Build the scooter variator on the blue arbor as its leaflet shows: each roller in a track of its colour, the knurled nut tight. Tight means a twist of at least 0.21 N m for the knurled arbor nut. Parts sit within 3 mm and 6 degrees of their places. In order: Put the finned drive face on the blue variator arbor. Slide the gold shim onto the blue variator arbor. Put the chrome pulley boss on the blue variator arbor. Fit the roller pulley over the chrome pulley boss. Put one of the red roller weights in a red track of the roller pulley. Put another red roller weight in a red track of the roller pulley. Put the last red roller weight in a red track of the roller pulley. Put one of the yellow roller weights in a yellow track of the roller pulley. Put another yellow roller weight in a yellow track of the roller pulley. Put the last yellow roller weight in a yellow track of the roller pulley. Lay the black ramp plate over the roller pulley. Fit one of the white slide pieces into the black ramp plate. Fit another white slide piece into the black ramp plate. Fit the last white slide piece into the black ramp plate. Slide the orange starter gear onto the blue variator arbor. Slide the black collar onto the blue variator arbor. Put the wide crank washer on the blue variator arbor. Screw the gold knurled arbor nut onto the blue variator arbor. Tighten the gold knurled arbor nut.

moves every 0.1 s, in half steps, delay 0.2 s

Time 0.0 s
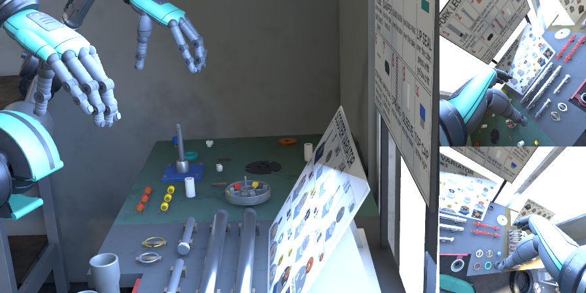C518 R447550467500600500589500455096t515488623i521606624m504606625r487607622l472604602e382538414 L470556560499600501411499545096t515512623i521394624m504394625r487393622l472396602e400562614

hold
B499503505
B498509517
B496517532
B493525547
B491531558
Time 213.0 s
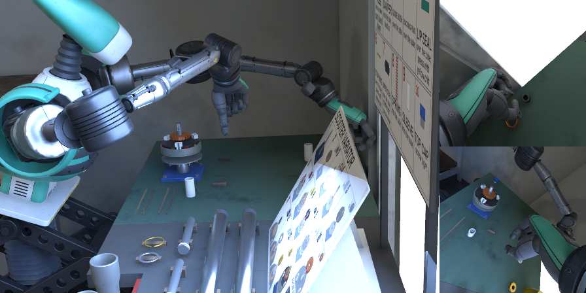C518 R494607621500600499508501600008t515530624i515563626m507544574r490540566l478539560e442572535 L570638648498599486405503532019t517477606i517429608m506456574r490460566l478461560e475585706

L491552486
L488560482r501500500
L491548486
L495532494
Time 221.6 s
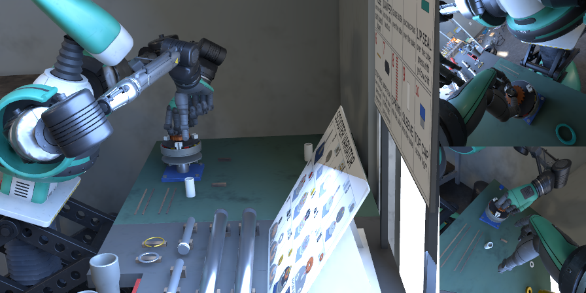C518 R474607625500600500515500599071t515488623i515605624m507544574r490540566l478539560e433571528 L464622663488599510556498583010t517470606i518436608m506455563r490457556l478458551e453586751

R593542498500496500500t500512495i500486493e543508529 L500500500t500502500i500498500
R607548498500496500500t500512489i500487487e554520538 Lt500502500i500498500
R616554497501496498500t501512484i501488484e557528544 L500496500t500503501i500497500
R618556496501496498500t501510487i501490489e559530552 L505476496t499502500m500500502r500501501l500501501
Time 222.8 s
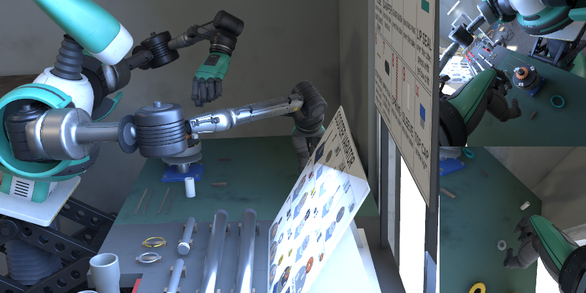C518 R538637623498600500508500600024t516520607i517573607m507543574r490540566l479539560e464588563 L484609680496600503546499589015t517475606i517432608m506456573r490460565l478461558e447584755

L528494530498494496500
R500498500 L512496514500498497500
L503498502501500498500
hold
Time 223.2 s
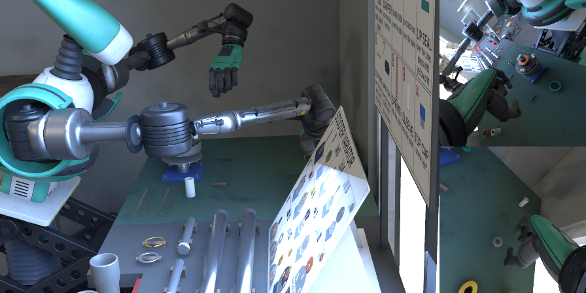C518 R541639623499600500507500600023t516520607i517574607m507544574r490540566l479539560e466590569 L493607690500600500541500591015t517475606i517432607m506457574r490460566l478461559e444585758

hold
hold
R492518501
R484538501e493510475
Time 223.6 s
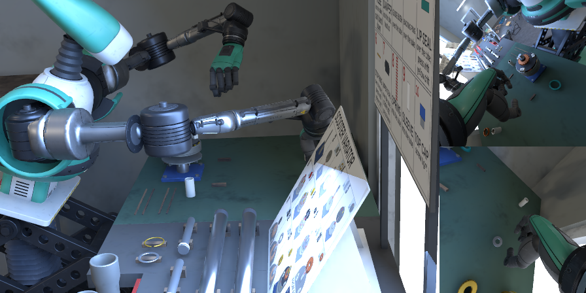C518 R541638623499600500507500600023t516520607i517574607m507544574r490540566l479539560e466589569 L493607690500600500541500591015t517475606i517432607m506457574r490460566l478461559e444585758

R482552502e491514474 Le494494501
R483554503
R489540502500502497500
R494526501
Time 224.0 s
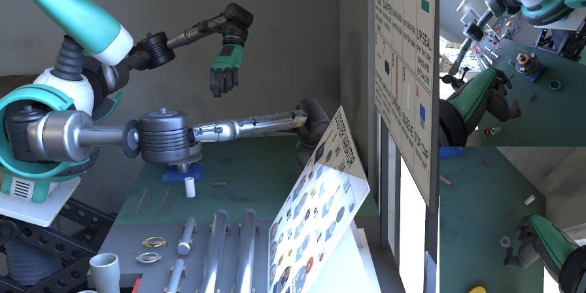C518 R538647624500600500507500600023t516520607i517574607m507544574r490540566l479539560e465592565 L493607690500600500541500591015t517475606i517432607m506457574r490460566l478461559e444585758

R498512499500500500500
hold
Rt501499500
L500500500
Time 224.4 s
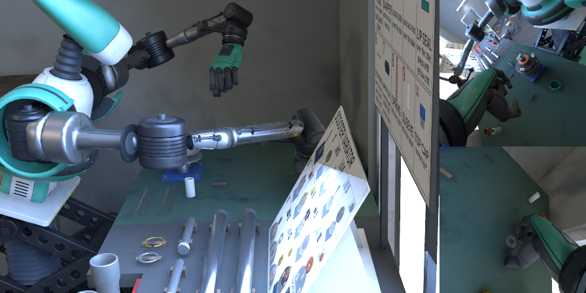C518 R537651624501600500508500600023t516520606i517574607m507544574r490540566l479539560e464594563 L493606690500600500541500591015t517475606i517432607m506457574r490460566l478461559e444584758

Ri500501501
Ri500501502
Rt501501500i500498501
Rt500504500i500496501
Rt500504500
Rt500504501i500496501
Ri501496501
Rt501503500i501496501
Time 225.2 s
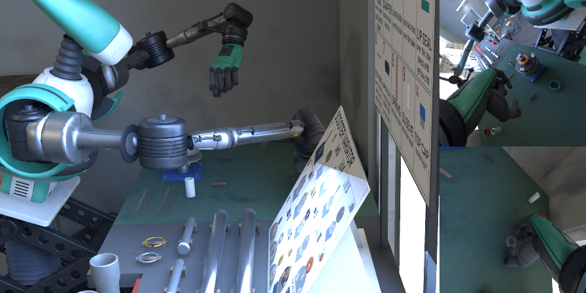C518 R537651624500600500508500600019t516523606i517570607m507544574r490540566l479539560e464594563 L493607690500600500541500591015t517475606i517432607m506457574r490460566l478461559e444584758

Ri501496501
Rt501503500i500496501
Rt500499500i499500500
Rt500502499i500499499m500500499r500500499l500500499
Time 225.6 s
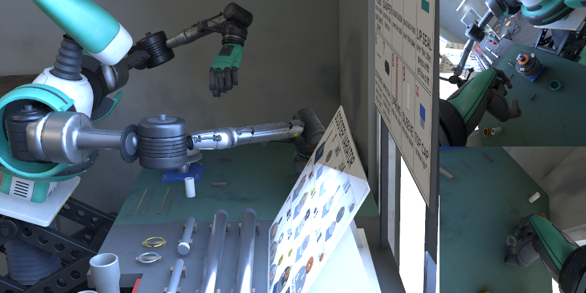C518 R537651624500600500508500600014t517526606i518566607m507544574r490540566l479539560e464594563 L493607690500600500541500591015t517475606i517432607m506457574r490460566l478461559e444584758

Rt500504499i500496499m500500497r500500497l500500498
R501504498t501505499i501495499l501500497
Rm500500497r500500497
Rt500505498i501493498m500500497r500500497l501501497
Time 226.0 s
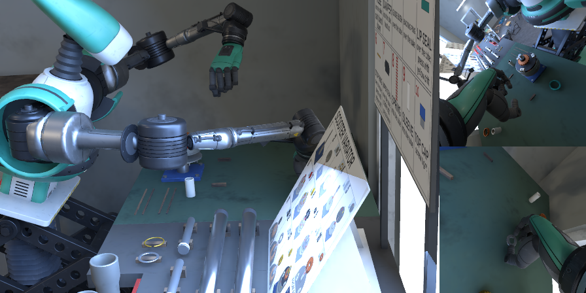C518 R537651624500600500508500600014t517526606i518566607m507544573r490540565l479539559e464594563 L493607690500600500541500591015t517475606i517432607m506457574r490460566l478461559e444584758

Rm500500497r500500497
hold
Rm500500497r500500497l500500498
hold
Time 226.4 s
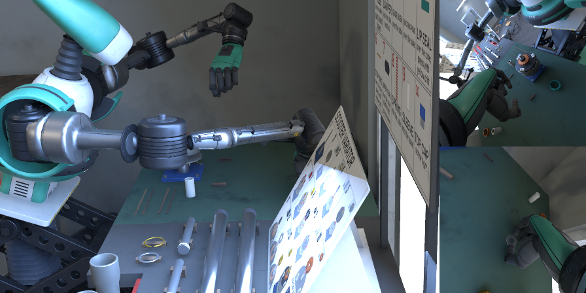C518 R537651624500600500508500600013t517526606i517566607m507544569r490540561l479540555e464594563 L493607690500600500541500591015t517475606i517432607m506457574r490460566l478461559e444584758

Rm500500497r500501497l500500498e500514500
R500506500e498528499
Rm500500497l500501499e497536500
Re498538503
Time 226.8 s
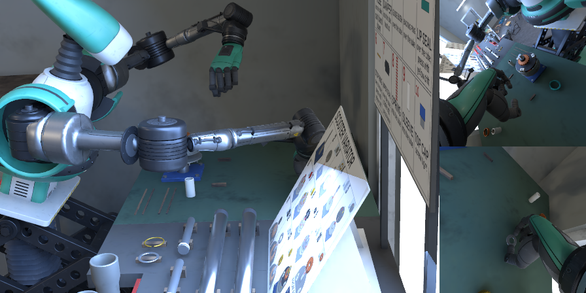C518 R537651624500600500508500600013t517526606i517566607m507544565r490540558l479540553e464595563 L493607690500600500541500591015t517475606i517432607m506457574r490460566l478461559e444584758

Rm500501498r499501499l500501499e498538506
Re497538508
R497504500e497534508
R493486503499502502500r500502499l500501499e494522501
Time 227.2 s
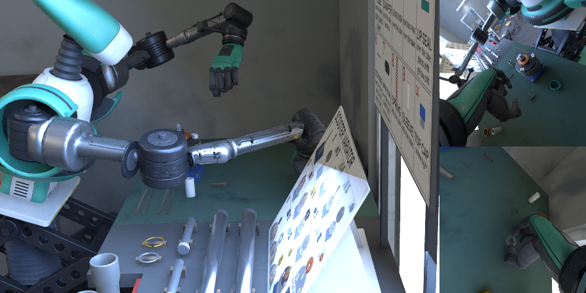C518 R537651624501600500508500600014t517526606i517566607m507544563r490541557l478541552e464603564 L493607690500600500541500591015t517475606i517432607m506457574r490460566l478461559e444584758

R484464508499510502500
R463442520500526500500t499504498
R437430533500542500500i501494497
R418426542500554500500
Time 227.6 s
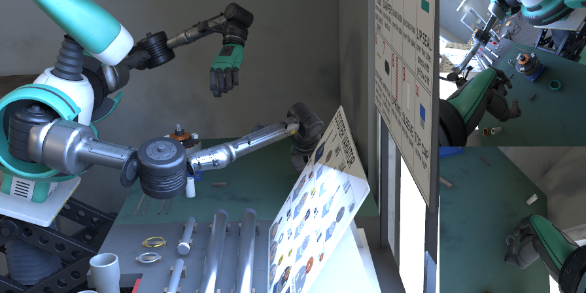C518 R535646625500600499514500599014t517527607i517566608m507545563r490543556l478542551e463607563 L493607690500600500541500591015t517475606i517432607m506457574r490460566l478461559e444584758

R409424548500560500500t500505498i502493497
R407422551502560501500
R407422551502560501500i501493497
R407424551500562503500e509442509
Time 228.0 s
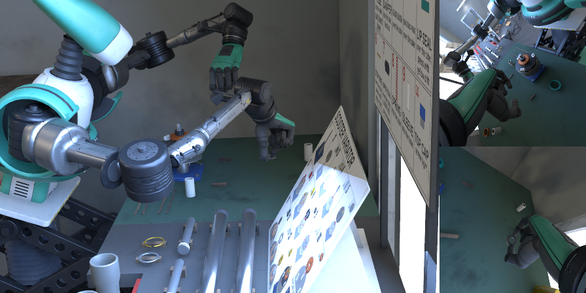C518 R517630634501600499552500585014t517527607i518566608m507545563r490543556l478542551e457603549 L493607690500600500541500591015t517475606i517432607m506457574r490460566l478461559e444584758

R405430553500562503500
R399442555499562502500
R394458559499564502500e532430572
R390474561499564502500e530422593
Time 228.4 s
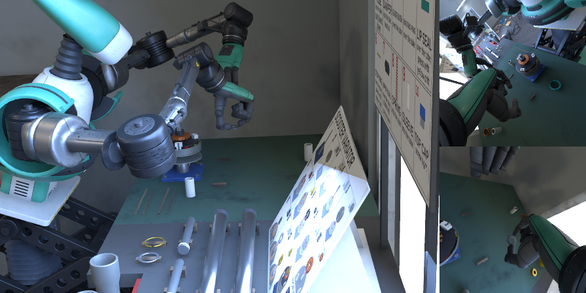C518 R497614645501600500585499553014t517527607i517566608m507545563r490543556l478542551e458591550 L493606690500600500541500591015t517475606i517432607m506457574r490460566l478461559e444584758

R391488560499560502500e522424610
R403496553499552502500e514440611
R420502543499542502500e511476604
R449508527499526502500e506492571
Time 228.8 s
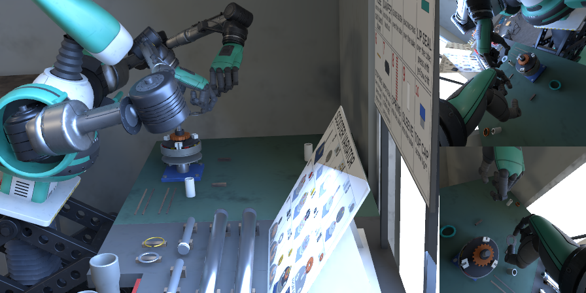C518 R473609658501600500599499510014t517527607i517566608m507545563r490543556l478542551e464575569 L493607690500600500541500591015t517475606i517432607m506457574r490460566l478461559e444584758

R475516514499514502500e500490534
R492512504
Rt499503498i501495498
Rt499501499i501496499m500500501r500500501l501499501
